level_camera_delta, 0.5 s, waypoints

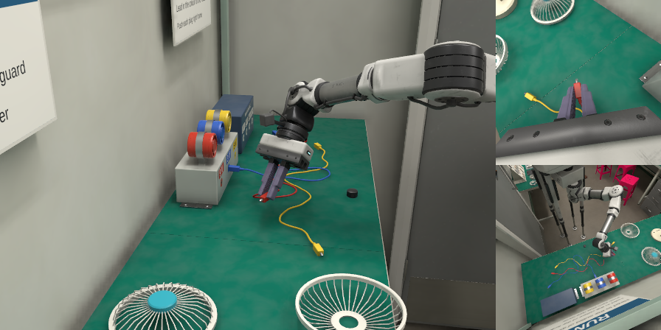R 41 486 1005, -38 77 -51, -79 1 61, 12. Base. Camera 1365, 0 39 92, 100 0 0

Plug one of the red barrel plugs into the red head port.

R484504569501576500488 B500500500
